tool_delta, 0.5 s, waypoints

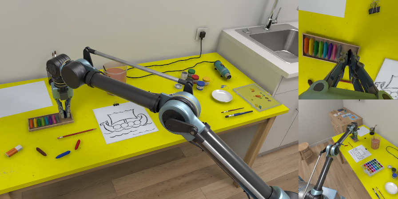R -335 816 938, -4 100 2, 92 3 40, 11. Camera 861, 5 61 79, 100 -8 0

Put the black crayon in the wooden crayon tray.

R500501515500500501510
